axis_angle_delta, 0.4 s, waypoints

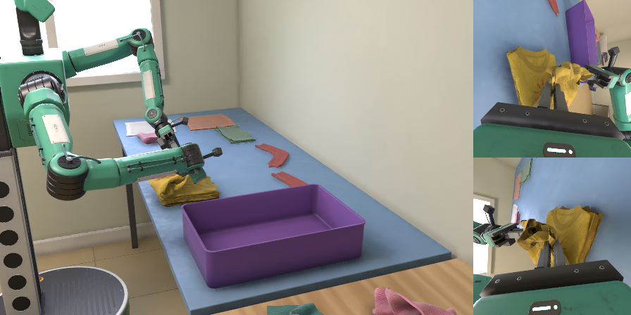R 522 -345 116, 20 82 -54, 37 -57 -73, 7. L 516 -208 119, 26 -79 -55, -32 -61 73, 7. Base. Camera 166 -1900 740, 30 89 -34, 95 -32 -2

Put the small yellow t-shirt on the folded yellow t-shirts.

right position: 2.3 0.1 -2.1; rotation: -0.26 0.95 -0.15 12.3; gripper: 0.7
left position: 2.1 0.2 -2.1; rotation: 0.21 0.96 0.17 12.4; gripper: 0.6
base: 0.0 0.0 0.0
